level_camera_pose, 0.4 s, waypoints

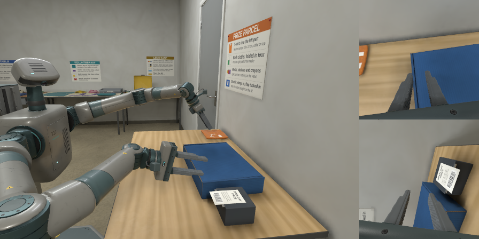R 85 354 661, 93 26 25, -25 97 -8, 45. L 177 342 1125, 54 84 10, 18 0 -98, 30. Base. Camera 1302, 0 26 97, 100 -1 0
R521589415593526525475597492045 L544585531554584510518500402030 B500500500

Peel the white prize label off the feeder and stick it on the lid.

R518598405592537512463593495045
